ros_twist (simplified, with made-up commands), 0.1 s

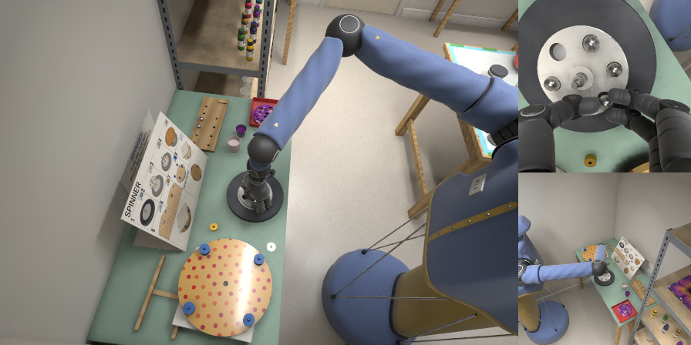R 744 54 46, 0 0 -100, -87 50 0, 8, tips 0 -17 158, 15 13 161, -15 13 160. Base. Camera 599 550 1114, 14 -50 -85, -93 -37 6

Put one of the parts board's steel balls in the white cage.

twist: {linear: {x: 0.005, y: 0.001, z: -0.013}, angular: {x: 0.00, y: 0.00, z: 0.00}}
gripper: {position: 0.000}
thumb: {thumb_x: 0.000, thumb_y: -0.030, thumb_z: 0.010}
index: {index_x: 0.000, index_y: 0.050, index_z: 0.030}
middle: {middle_x: 0.000, middle_y: 0.030, middle_z: 0.020}
cmd_vel: {linear: {x: 0.000, y: 0.000}, angular: {z: 0.00}}
